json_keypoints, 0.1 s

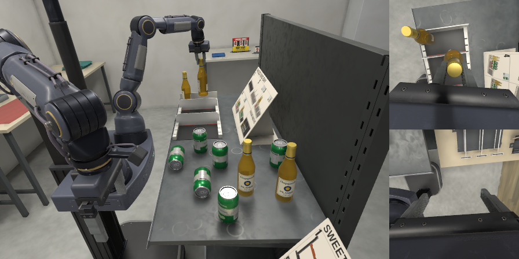R 232 -468 275, 0 0 -100, 0 -100 0, 110. L 405 587 306, 6 25 -97, 98 -21 1, 29. Base. Camera 444 -797 652, -7 86 -50, 100 4 -7
{"right": {"points": [232.0, -468.3, 395.4, 231.8, -403.1, 275.5, 231.7, -533.1, 275.3]}, "left": {"points": [397.7, 557.2, 422.5, 428.5, 581.5, 306.5, 381.1, 591.8, 306.2]}, "base": [0.0, 0.0, 0.000]}

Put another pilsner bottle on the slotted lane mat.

{"right": {"points": [231.9, -468.2, 395.4, 231.7, -403.1, 275.5, 231.7, -533.1, 275.3]}, "left": {"points": [383.1, 609.3, 420.5, 396.3, 639.8, 304.8, 376.0, 641.7, 304.7]}}
